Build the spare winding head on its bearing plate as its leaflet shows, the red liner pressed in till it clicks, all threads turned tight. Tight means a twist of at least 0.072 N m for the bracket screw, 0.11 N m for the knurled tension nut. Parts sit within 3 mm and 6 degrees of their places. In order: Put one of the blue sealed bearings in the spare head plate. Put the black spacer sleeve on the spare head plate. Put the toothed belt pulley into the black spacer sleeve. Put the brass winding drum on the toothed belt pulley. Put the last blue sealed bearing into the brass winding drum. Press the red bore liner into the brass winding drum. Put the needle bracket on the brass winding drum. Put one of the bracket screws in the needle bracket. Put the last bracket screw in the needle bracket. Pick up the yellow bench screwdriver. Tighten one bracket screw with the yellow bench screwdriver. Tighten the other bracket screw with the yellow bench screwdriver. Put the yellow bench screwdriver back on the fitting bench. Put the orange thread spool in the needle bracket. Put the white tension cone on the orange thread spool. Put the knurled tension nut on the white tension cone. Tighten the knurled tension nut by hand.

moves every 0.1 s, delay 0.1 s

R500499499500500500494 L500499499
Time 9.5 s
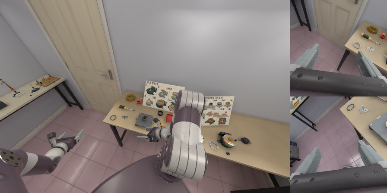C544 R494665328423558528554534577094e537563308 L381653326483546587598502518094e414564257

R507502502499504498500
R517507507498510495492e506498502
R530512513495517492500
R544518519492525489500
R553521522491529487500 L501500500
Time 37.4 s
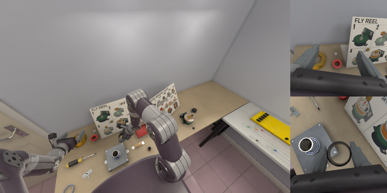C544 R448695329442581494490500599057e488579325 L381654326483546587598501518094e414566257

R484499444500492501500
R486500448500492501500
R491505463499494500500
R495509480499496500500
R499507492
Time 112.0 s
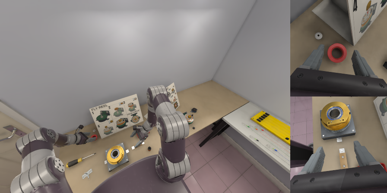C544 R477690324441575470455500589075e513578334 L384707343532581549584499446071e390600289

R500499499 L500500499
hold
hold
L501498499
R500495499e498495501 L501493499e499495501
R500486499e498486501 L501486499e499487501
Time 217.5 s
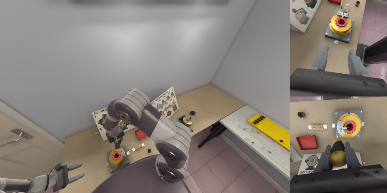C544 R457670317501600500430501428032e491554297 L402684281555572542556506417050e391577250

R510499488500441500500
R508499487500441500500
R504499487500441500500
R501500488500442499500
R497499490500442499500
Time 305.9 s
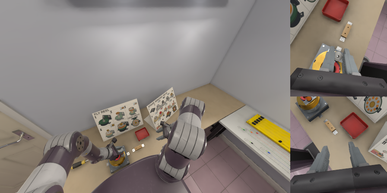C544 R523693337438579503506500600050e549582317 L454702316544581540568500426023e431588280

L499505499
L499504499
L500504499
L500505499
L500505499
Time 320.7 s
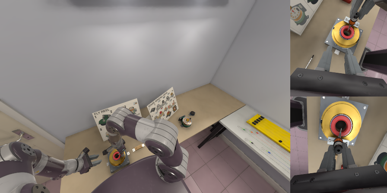C544 R454705314501600500442500581021e476582302 L418695298543581540568500426034e403580267

R501500499499555501500
R501500499500539501500
R501500499500520500500
R501500500500509500500
R501500500500507500500
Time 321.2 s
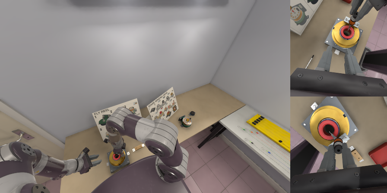C544 R454705313500600500507500600021e476582302 L418695298543581540568500426034e403580267

R501500500500507500500
R501500500500507500500
R501500499500507500500
R501500499500507500500
R501500499500507501500
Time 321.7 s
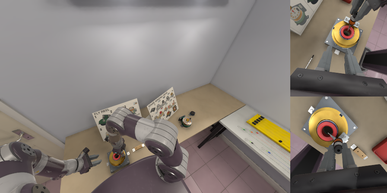C544 R454705313500600500520500598021e476582302 L418695298543581540568500426034e403580267

R501500499500507501500
R501500499500507500500
R500500500499507500500
R499499500499507500500
R501500500500507500500
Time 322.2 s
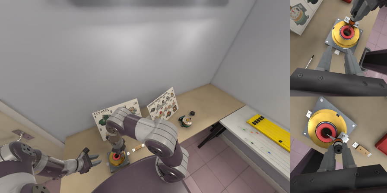C544 R454705313500600500533500594021e476582302 L418695298543581540568500426034e403580267

R502501499500507501500
R502501499500508501500
R502500499500506500500
hold
hold
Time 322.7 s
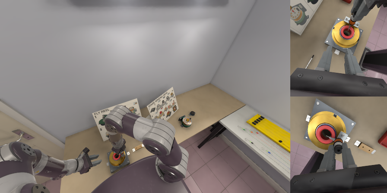C544 R454705313499600499543501590021e473581304 L418695298543581540568500426034e403580267

hold
R502501499501500499510
R502501499501500499507
R501500500
R500499500
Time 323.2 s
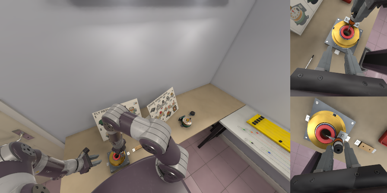C544 R454705313500600499543501590028e470580306 L418695298543581540568500426034e403580267

R501499499501493500500
R501499499501472500500
R501499500501453499500
R501499500501444500500
R501500500501442500500
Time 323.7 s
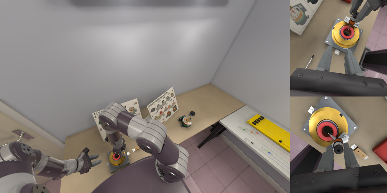C544 R454705313500600500498500600028e468580306 L418695298543581540568500426034e403580267

R501500500501442500500
R501499500500442500500
R501499500500443500500
R501499500501442500500
R501499500501442500500
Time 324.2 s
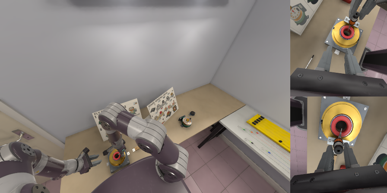C544 R454705314500600500412500547028e468580306 L418695298543581540568500426034e403580267

R501499499500443499500
R501500499500443499500
R501500499501442500500
R501499500501442500500
R501499499501442500500
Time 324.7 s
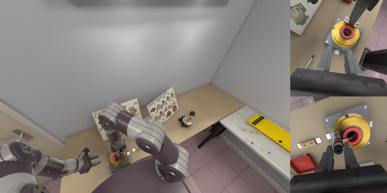C544 R454705313500600500415500447028e468579306 L418695298544581540568500426034e403580267

R501499499500442499500
R501499499500442499500
R501500500500443500500
R501500500501443500500
R502499499501442500500
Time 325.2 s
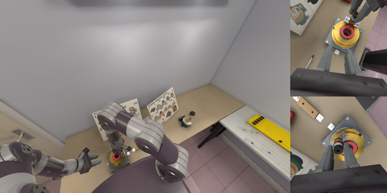C544 R454705313500600500503500400028e467580306 L418695298543581540568500426034e403580267

R502499498501442500500
R501499499500442500500
R501499500500442500500
R501499500500442500500
R502500499501442500500
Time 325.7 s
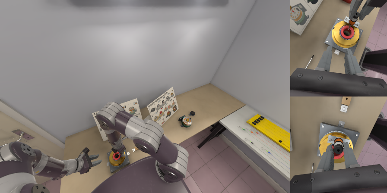C544 R454705313500600500589500454028e466579307 L418695298543581540568500426034e403580267

R502500499501443500500
R502499500500443500500
R502499500500443500500
R501499500500443500500
R501500500500442500500
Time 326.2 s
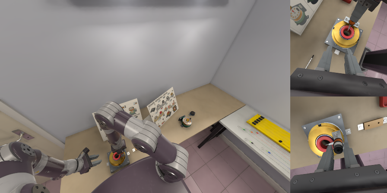C544 R454705313500600501584499554028e464579307 L418695298543581540568500426034e403580267

R502500500500442500500
R502500500500443500500
R503500499500450500485
R502500499500471500500
R502499499
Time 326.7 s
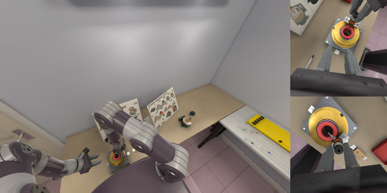C544 R454705313500600500502500600020e463579308 L418695298543581540568500426034e403580267

hold
R501499500500508500500
R501499500500529500490
R501499500500548500500
R500499500499556501500
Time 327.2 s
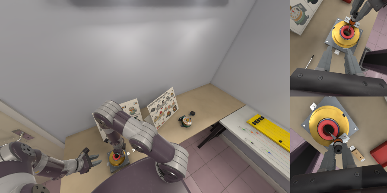C544 R454705313500600500526499597020e463579308 L418695298543581540568500426034e403580267

R500499500499557501500
R500499500499558500500
R500499500499558500500
R500499500499558501500
R500499500500558501500
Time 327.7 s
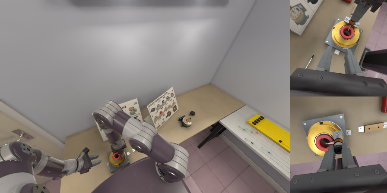C544 R454705313500600500597500525020e463579308 L418695298544581540568500426034e403580267

R500499500500557501500
R500499500500557500500
R500499500499557500500
R500499501499557500500
R500499501500557500500
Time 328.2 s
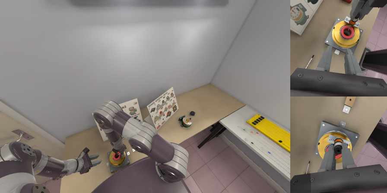C544 R454705313500600500570500428020e463579308 L418695298544581540568500426034e403580267

R501499501500557500500
R501499501500557500500
R501499501499557500500
R501499501499556500500
R501499501499557500500
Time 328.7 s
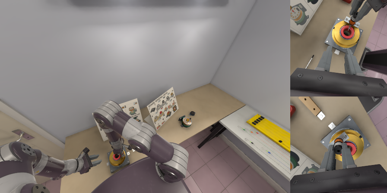C544 R454706313499600500472500404020e463579309 L418695298544581540568500426034e403580267

R501499500499557500500
R501499500499557500500
R501499500499557500500
R501499500499557500500
R501499500499557500500
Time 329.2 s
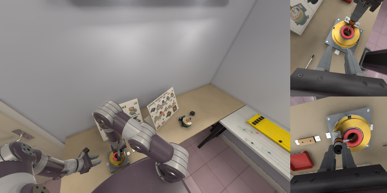C544 R454706313500600501403500477020e463579308 L418695298544581540568500426034e403580267

R501499500499557501500
R501499500499557501500
R501499500499557501500
R500499500499557501500
R500499500499557501500
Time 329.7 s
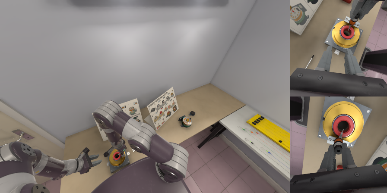C544 R454706313500600500431500573020e463579308 L418695298544581540568500426034e403580267

R501499500499557501500
R501499500499557501500
R501499500500557500500
R501499500500550500500
R501499500500529500500
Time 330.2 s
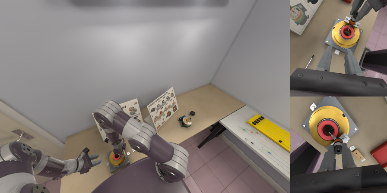C544 R454706313500600500528500596020e463579309 L418695298544581540568500426034e403580267

hold
hold
R501499500500500500510
R501499500500500501508
hold
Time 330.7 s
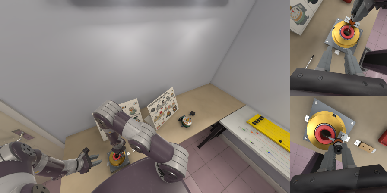C544 R454706313499600500544500590028e463579309 L418695298543581540568500426034e403580267

R502500500500499500500
R502500499
R501499499501483500500
R501499500501460500500
R501499500501449500500
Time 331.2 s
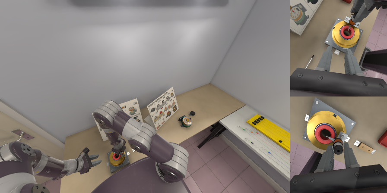C544 R454706313499600500528500596028e463579308 L418695298544581540568500426034e403580267

R501500500501450500500
R501500500501453500500
R502500500500451500500
R502499499500449499500
R502499499501447499500
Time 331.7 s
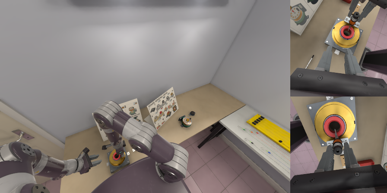C544 R454706314499600500440499580028e463579308 L418695298543581540568500426034e403580267

R502500499500448499500
R502500499500458500500
R502500499500471500500
R501499500500478500500
R501499500500479500500
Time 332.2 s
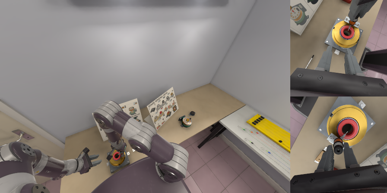C544 R454706313499600500402499518028e463579308 L418695298543581540568500426034e403580267

R501499500500479499500
R501499499501472499500
R501500499501458499500
R500499499500447499500
R501499499500443499500
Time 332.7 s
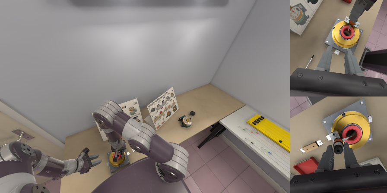C544 R454706313499600501408500460028e463579308 L418695298543581540568500426034e403580267

R502499499501443499500
R502500499501443499500
R502500499501443499500
R502500499501443499500
R502500499501443499500
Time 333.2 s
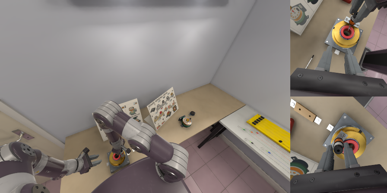C544 R454706313499600500490500401028e463579308 L418695298543581540568500426034e403580267

R502500499501443499500
R502500499501443499500
R502499499501443499500
R501499500501444500500
R501499500501446500500
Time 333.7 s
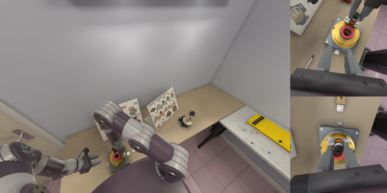C544 R454706313500600500582500442028e463579308 L418695298543581540568500426034e403580267

R501499500501451500500
R500499500501458500500
R500499500501463500500
R501499499501465500500
R501499499500464500500
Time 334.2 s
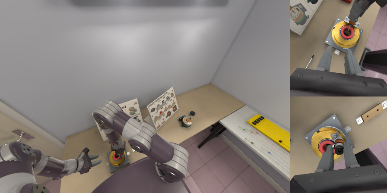C544 R454706313500600500598500520028e463579308 L418695298543581540568500426034e403580267

R501499500500462500500
R502499500501459500500
R502499500501453500500
R501499499501447500500
R501500499501444500500
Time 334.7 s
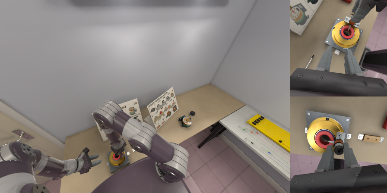C544 R454706313500600501556500583028e463579308 L418695298543581540568500426034e403580267

R502500499500448500484
R502499500500469500500
R502499500500489500500
hold
R502499500500505500500
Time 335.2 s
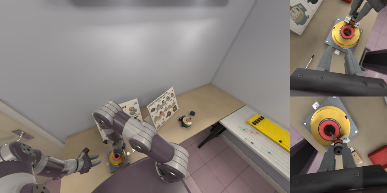C544 R454706313499600500499500600021e463579308 L418695298544581540568500426034e403580267

R502499500500524500500
R502499499499543500500
R502499499499553500500
R501499499499556500500
R501499498499557501500
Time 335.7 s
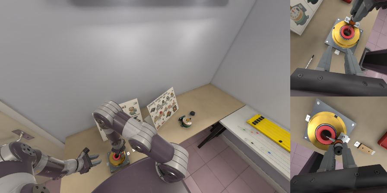C544 R454706313500600501558500582021e463579308 L418695298543581540568500426034e403580267

R501499498499558501500
R501499499499558501500
R500499499499558501500
R500499499499557501500
R499499499499557502500
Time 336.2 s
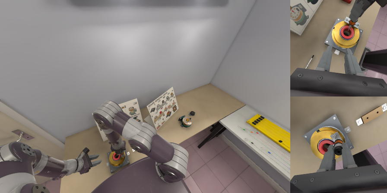C544 R454706313501600501599499490021e462579308 L418695298543581540568500426034e403580267

R499500499499557502500
R499500499500558502500
R498499500500557502500
R498499500500557501500
R497499500500557501500
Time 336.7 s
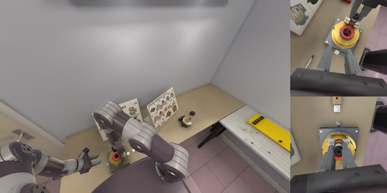C544 R454706313500600500541500409021e462579308 L418695298543581540568500426034e403580267

R497499501499558501500
R497499501499558501500
R497499502499557501500
R497499502499557501500
R498499503499557501500
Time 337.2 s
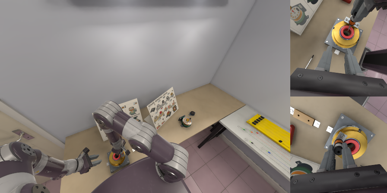C544 R454706313500600500441500419021e463579309 L418695298543581540568500426034e403580267

R498499502499557501500
R499499502499557501500
R499499502499558501500
R500499502499558501500
R500499502500557501500
